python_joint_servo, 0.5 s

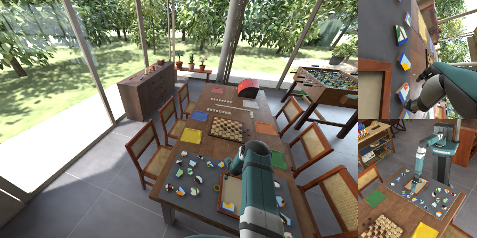R joints 14 72 91 -33 -48, 666 -164 822, 23 -52 -82, 92 39 1, 37, tips 15 11 124, 15 83 126, 6 44 74. Torso joints 778. Base. Camera 27 183 1744, 79 9 -61, 11 -99 0
arm.servo_j([0.241, 1.259, 1.591, -0.571, -0.843])
arm.gripper.move(0.037)
arm.move_thumb(0.015, 0.011, 0.124)
arm.move_index(0.015, 0.083, 0.126)
arm.move_middle(0.006, 0.044, 0.074)
torso.move(0.778)
base.move(0.000, 0.000, 0.000)

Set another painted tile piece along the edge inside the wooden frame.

arm.servo_j([0.253, 1.309, 1.533, -0.574, -0.842])
arm.move_index(0.015, 0.082, 0.126)
arm.move_middle(0.006, 0.044, 0.075)
